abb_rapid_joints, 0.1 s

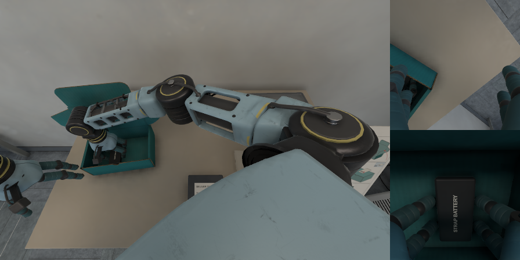R joints 74 -5 -100 48 84 -73 -4, 520 38 19, 0 0 -100, 52 86 0, 47, tips 19 -31 130, 19 32 131, -19 32 131, -19 -31 131. L joints 91 55 -95 116 89 -86 -25, 426 195 169, -1 0 -100, -8 100 0, 112, tips 19 66 131, 19 -66 131, -19 -66 131, -19 66 131. Torso joints 722. Base. Head -40 57. Camera 108 -43 608, 41 -35 -84, -64 -77 0
T_ROB_R: MoveAbsJ [74.3,-4.9,-100.3,48.2,83.8,-73.1,-3.6], vmax, fine, tool0;
T_ROB_R: g_MoveTo 47.1;
T_ROB_R: Set_thumb [18.5,-31.4,130.3];
T_ROB_R: Set_index [18.6,31.9,130.9];
T_ROB_R: Set_middle [-18.6,31.9,130.9];
T_ROB_R: Set_ring [-18.6,-31.2,130.9];
T_ROB_L: MoveAbsJ [91.4,54.9,-95.0,115.6,89.1,-86.3,-24.6], vmax, fine, tool0;
T_ROB_L: g_MoveTo 111.7;
T_ROB_L: Set_thumb [18.5,66.1,131.3];
T_ROB_L: Set_index [18.6,-66.4,131.3];
T_ROB_L: Set_middle [-18.6,-66.3,131.2];
T_ROB_L: Set_ring [-18.6,65.8,130.9];
Set_torso [721.5];
Set_base [0.0,0.0,0.0];
Set_head [-39.7,57.3];

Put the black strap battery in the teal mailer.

T_ROB_R: g_MoveTo 57.9;
T_ROB_R: Set_thumb [18.5,-36.9,130.4];
T_ROB_R: Set_index [18.6,36.9,130.9];
T_ROB_R: Set_middle [-18.6,36.9,130.9];
T_ROB_R: Set_ring [-18.6,-38.0,130.9];
T_ROB_L: Set_thumb [18.5,66.5,130.8];
T_ROB_L: Set_index [18.6,-66.3,131.4];
T_ROB_L: Set_middle [-18.6,-66.3,130.4];
T_ROB_L: Set_ring [-18.6,66.2,130.8];
Set_base [0.1,0.0,0.0];
Set_head [-39.5,57.3];
